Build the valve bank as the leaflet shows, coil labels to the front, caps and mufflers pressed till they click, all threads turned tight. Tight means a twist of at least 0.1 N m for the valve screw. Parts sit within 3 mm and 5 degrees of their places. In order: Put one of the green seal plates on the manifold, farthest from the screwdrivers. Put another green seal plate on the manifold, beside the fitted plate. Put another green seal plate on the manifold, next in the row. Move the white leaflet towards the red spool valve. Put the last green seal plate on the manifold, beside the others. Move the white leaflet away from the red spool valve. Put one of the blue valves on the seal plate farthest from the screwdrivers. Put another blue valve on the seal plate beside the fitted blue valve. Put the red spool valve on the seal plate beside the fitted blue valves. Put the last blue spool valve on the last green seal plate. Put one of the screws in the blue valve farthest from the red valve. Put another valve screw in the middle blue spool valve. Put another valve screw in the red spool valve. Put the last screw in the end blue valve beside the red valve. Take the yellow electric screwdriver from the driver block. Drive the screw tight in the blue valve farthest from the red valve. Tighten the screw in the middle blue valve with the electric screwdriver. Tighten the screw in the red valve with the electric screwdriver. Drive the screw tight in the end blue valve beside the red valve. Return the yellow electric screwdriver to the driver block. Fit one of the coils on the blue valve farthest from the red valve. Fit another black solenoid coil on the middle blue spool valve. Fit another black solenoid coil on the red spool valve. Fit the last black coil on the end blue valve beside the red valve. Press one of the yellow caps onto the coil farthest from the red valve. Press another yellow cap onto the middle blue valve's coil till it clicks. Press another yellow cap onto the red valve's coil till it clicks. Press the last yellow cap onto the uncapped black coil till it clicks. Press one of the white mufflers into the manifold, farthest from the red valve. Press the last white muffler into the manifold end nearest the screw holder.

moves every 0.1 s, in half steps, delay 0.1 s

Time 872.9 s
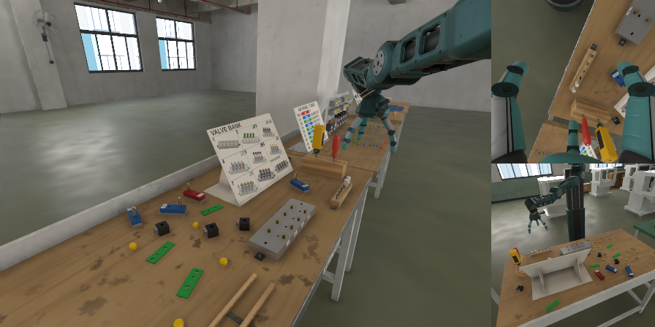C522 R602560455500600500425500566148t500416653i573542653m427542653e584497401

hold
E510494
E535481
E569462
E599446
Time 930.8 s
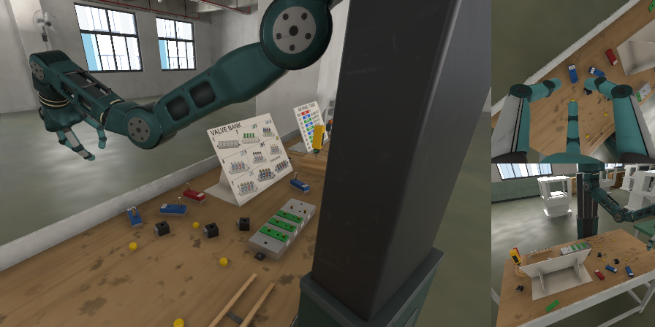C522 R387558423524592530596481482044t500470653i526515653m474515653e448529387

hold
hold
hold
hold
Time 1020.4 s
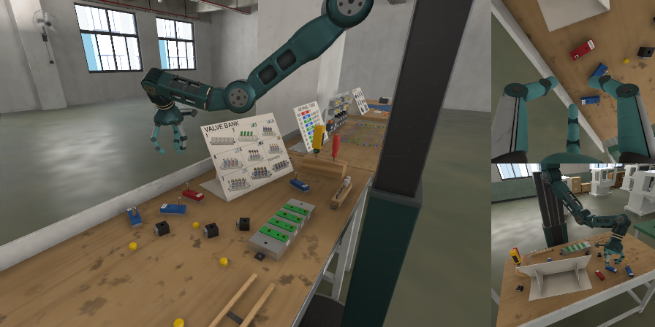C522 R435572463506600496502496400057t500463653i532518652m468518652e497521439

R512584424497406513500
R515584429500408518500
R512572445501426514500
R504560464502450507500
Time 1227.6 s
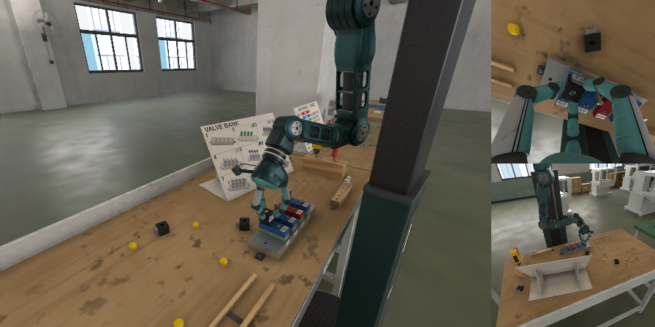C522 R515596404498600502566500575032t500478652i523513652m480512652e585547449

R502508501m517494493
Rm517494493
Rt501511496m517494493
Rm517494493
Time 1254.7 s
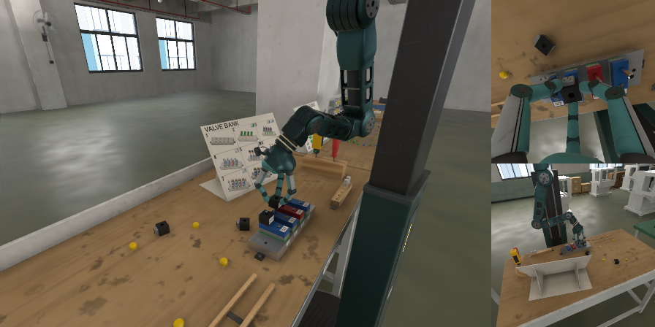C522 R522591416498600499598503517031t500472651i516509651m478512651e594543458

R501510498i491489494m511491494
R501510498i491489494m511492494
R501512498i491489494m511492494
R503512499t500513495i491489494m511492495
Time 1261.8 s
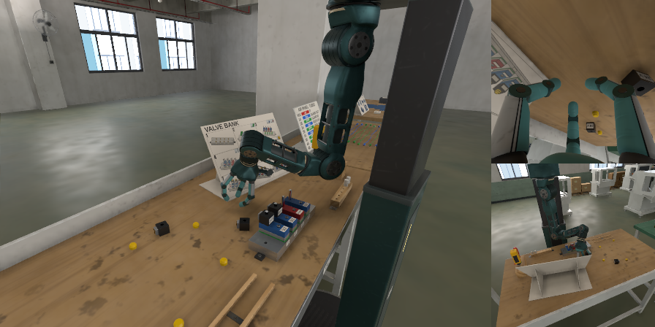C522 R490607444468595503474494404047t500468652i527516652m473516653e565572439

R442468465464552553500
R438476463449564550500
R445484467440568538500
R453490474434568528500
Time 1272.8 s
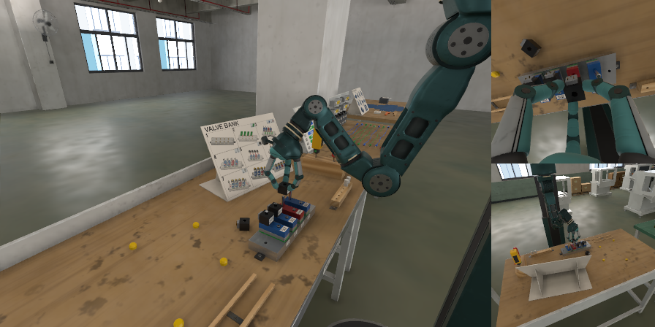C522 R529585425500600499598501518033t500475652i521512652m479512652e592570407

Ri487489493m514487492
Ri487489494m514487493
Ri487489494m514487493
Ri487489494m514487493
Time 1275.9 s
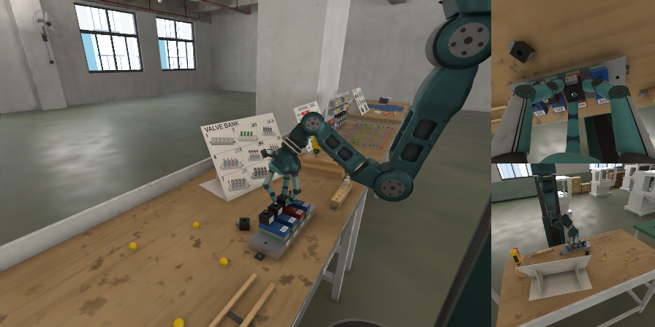C522 R529596425499600500599501517033t500475652i521512652m479512652e599571404

Ri488489494m513486492
Ri488489494m513486493
Ri488489494m513486493
Rt500515494i489489494m513486493
Ri489489494m513486493
Ri489489494m513486493
R500502500t500511496i491492496m510490495
Rt500504499i497497499m503496499
Rt500499500i501500500m499500500
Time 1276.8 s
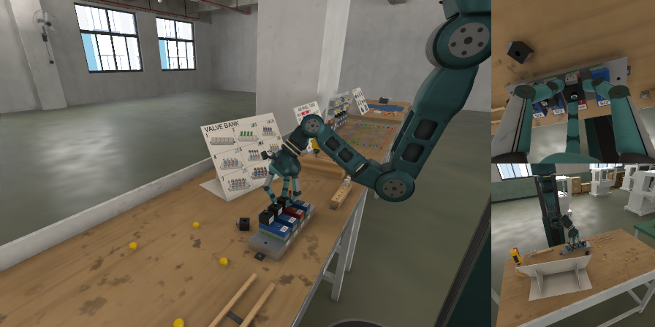C522 R529597425499600500599501517033t500474653i522512652m479512653e599571403

Rt500499500i501501500
Rt500498500i501501500m499501500
Rt500498500i502501500m498501500
Rt500496500i504502500m495503500
hold
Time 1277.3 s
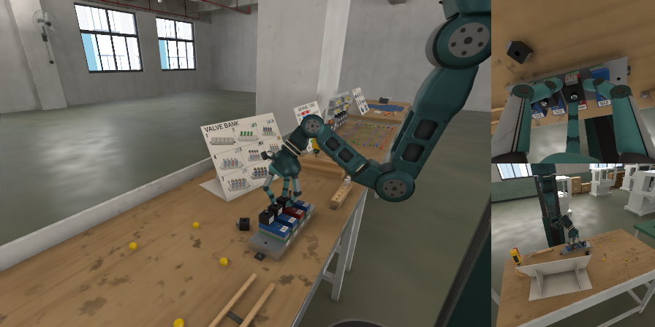C522 R529597425499600500599501517039t500471653i524514652m476514653e599571403

Rm497502500
hold
R500496500
R500478500
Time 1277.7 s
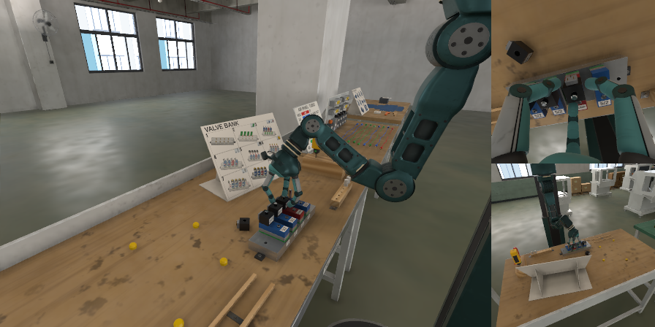C522 R529597425499600500599501517046t500469653i527515652m472516653e599571403

R494462499500496500500
R462458490498478499500
R427466482499458497500
R404490479501448498500
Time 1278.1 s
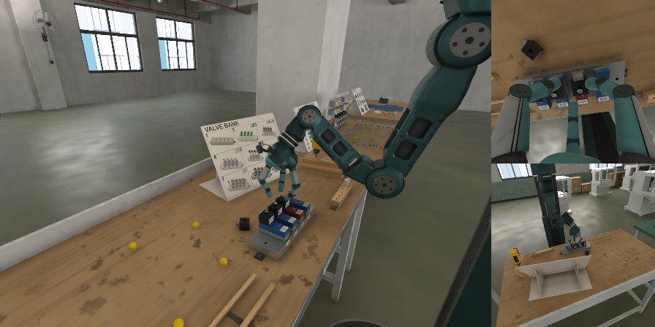C522 R524590424499600500596501528046t500468653i527515652m472516653e593570406

R398516478500446500500
R407540478500450500500
R423558482499458502500
R453562490499474502500
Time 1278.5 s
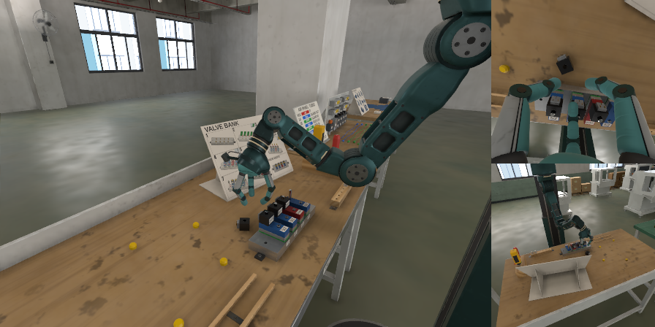C522 R503595419501600501579499562046t500468653i527515652m472516653e576564410

R478554495499486502500
R494538499
R500524500
hold
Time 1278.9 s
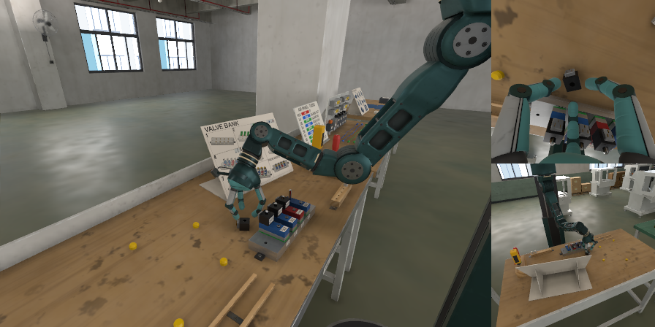C522 R499605418501600500572499569046t500468653i527515652m472516653e572562410

R500504500
hold
hold
hold
R501508503t500497500i503502500m497501500
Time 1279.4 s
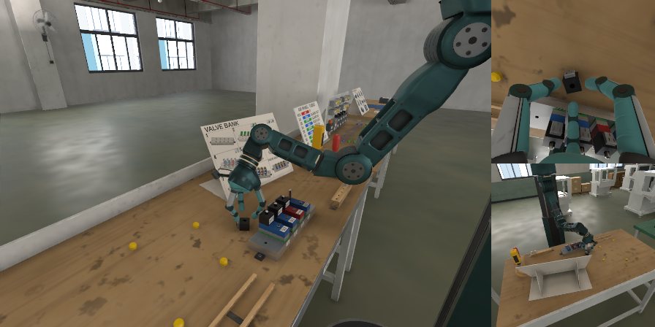C522 R499606418500600500573500569046t500468653i527515652m472516653e573562410

R501518503500502500500
R501526503
R500526500
R500520500
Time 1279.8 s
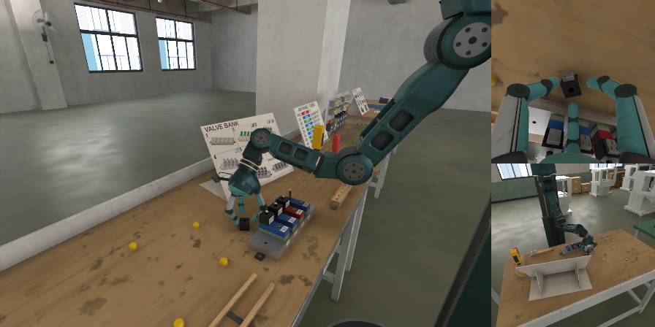C522 R499610419501600500573500568052t500466653i530517652m470517653e573562410

R500514500
R500508500499500502500
hold
hold
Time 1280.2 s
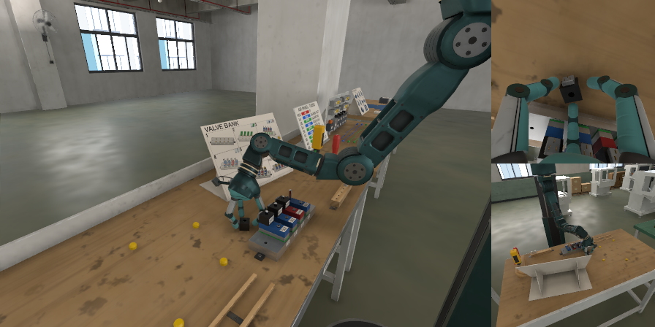C522 R499613418500600500573500568052t500466653i530517652m470517653e574563410

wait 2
Rt500506500i496497500m505497500
hold
Rt500506500i496497500m505497500
Rt500506500i496497500m505497500
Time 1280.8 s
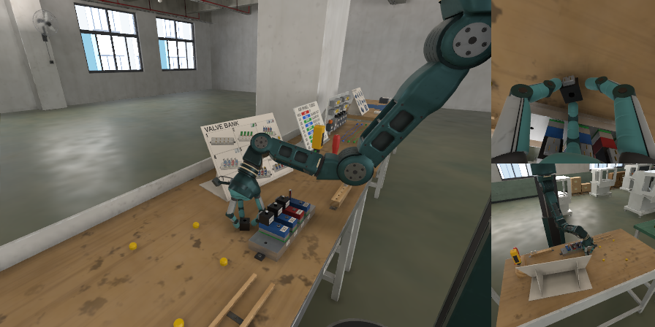C522 R499613419500600500573500568044t500471653i527515652m474515653e574563410

Rt500506500i496497500m505497500
Rt500501500i496497500m501499500
Rt500500499i496497500
Ri496497500
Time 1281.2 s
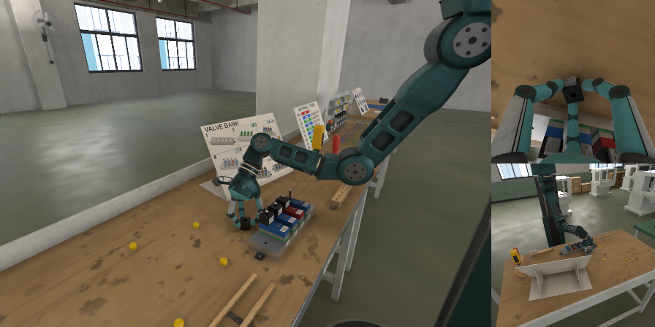C522 R499613418500600500573500568037t500473653i522513653m476514653e574563410

Ri496497500
Rt500502500i499499500m503498499
Rt500507498i494496497m509495497
Rt500512496i488493494m515491494
Rt500513495i486492493m516490493
Ri486492493
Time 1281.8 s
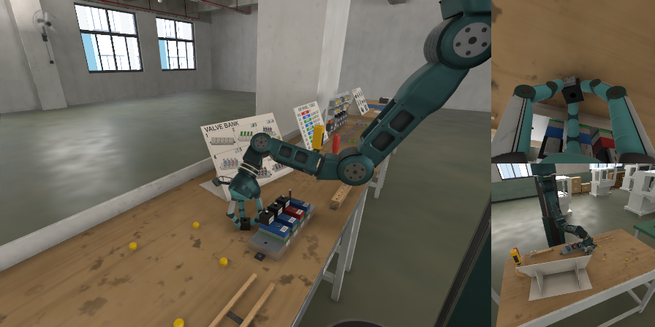C522 R499613419500600500573500568032t500474653i518511652m477513653e574563410

Rm516491492
Rt500513495
Rm516490492
R502486501t500513494i486492492
R502466501t500514494i485491492m517490492
R509438505500504500500
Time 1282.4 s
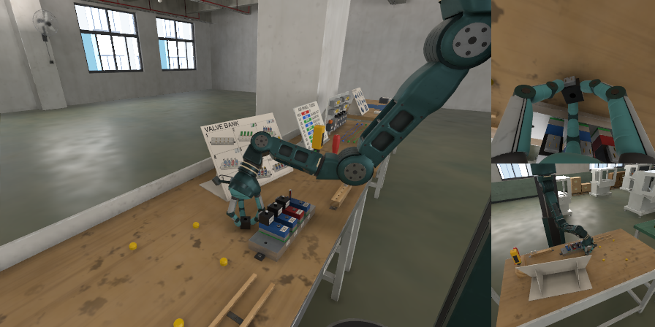C522 R499611419500600500573500568032t500475652i518510652m477513653e574563410

R524408511500510500500
R544398520500516500500
R563406531499524497500
R580422538499532497500
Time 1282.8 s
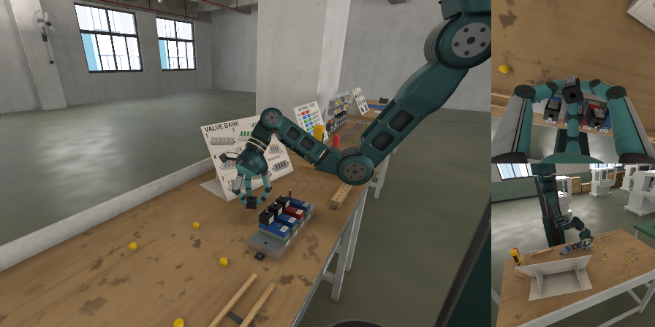C522 R505592422499600500579501561031t500475652i518510652m477513653e575563411

R590438543498538499500
R600458547498544499500
R605478549499548497500
R592500544499544497500
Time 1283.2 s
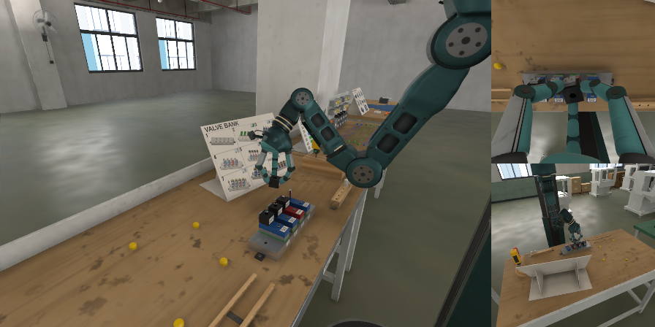C522 R525580431498600499593502536031t500475652i518510652m477513653e583566413

R563520531499532497500
R534530517501518498500
R512526507
R502516501501502498500m517489492
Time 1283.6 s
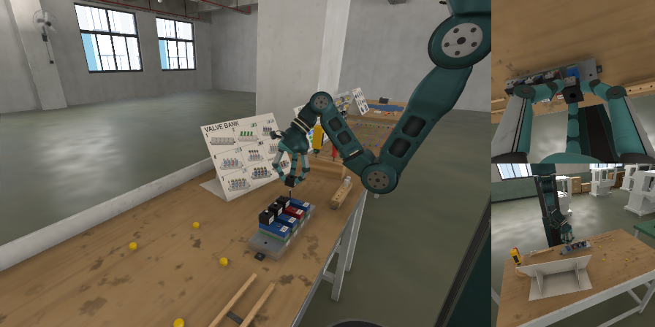C522 R537584437499600499599501516031t500475652i518510652m477513653e594570411

Rm517489492
Rm517489492
Rm517489492
Rm516489492
Rm516489492
Ri486491493m516489492
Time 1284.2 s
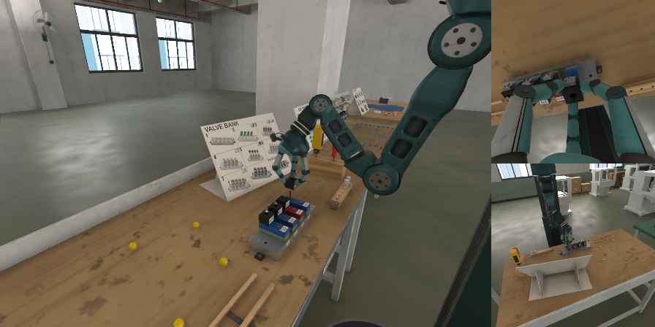C522 R537585437500600499599500516031t500475652i518510652m477513653e595570410

R500500500m516489492
Rm516489492
Ri486491492m516488491
Ri486491492m516488491
Rm516488492
R500502500499500502500m516488492
R501504498i486491493m516488492
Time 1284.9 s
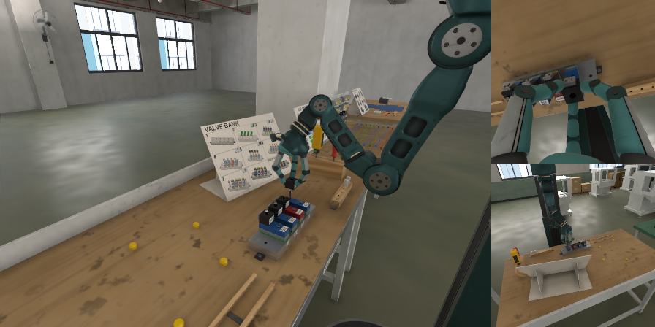C522 R537586437500600499599501516031t500475652i518510652m477513652e595570410

R501508498m516488492
R500510500m516488492
R500512500i486491492m516488492
R500510500i486491492m516488492
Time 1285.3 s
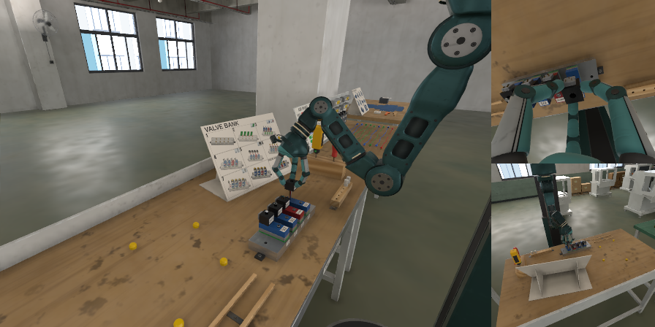C522 R537587437499600499599501516031t500475652i518510652m477513652e597570409

R500510500i486491492m516488492
R500510500i486491493m516488492
R500512500i486491493m516488492
R500510500i486491493m516488492
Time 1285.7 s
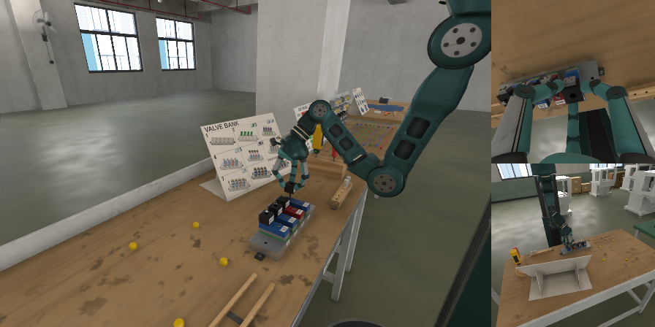C522 R537590437499600499599501516031t500475652i518510652m477513652e598571408

R503510499i486491492m516488492
R503510499i486491492m516488492
R500510500i486491492m516488492
R500510500i486491493m516488492
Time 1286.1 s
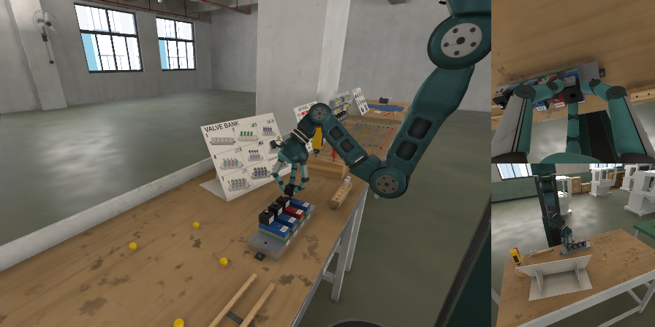C522 R537592437499600499599501516031t500475652i518510652m478513652e599571407

R501510498i486491493m516488492
R501510498i486491493m516488492
R500512500i486491492m515488492
R500512500i486491492m515488492
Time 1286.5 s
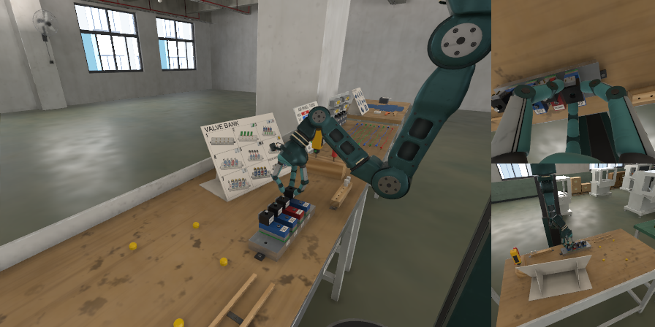C522 R537594437499600499599501516031t500475652i518510652m478513652e600571406

R501510498i486491492m515487492
R501510498i486491493m515487492
R502510501i486491493m515487492
R502508501i487491493m515487492
